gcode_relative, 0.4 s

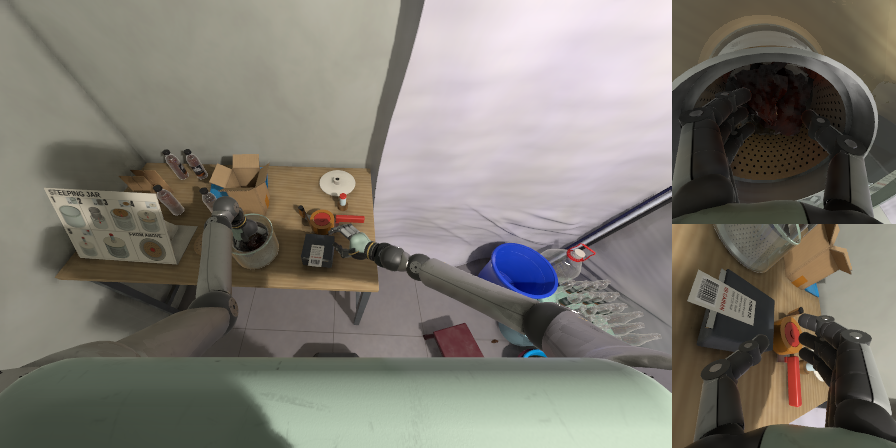R 558 -2 152, 55 72 -41, 61 -1 79, 34, tips 0 -27 145, 23 25 146, 0 25 147, -23 25 147. L 595 323 61, 4 -13 -99, 32 -94 13, 63, tips 0 30 147, 23 -45 148, 0 -50 146, -23 -43 148. Base. Head 0 54. Camera 126 -1 850, 58 0 -82, 0 -100 0

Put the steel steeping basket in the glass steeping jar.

T1 G91 G1 X0.4 Y-0.1 Z-0.2 A0.0 B0.0 C0.0 S34.1
T2 G91 G1 X-0.8 Y2.1 Z0.8 A0.0 B0.0 C0.0 S91.3
T2 M100 (thumb) 0.0 -31.1 7.9
T2 M100 (index) 0.0 20.3 8.2
T2 M100 (middle) 0.0 1.7 0.0
T2 M100 (ring) 0.0 19.2 8.0
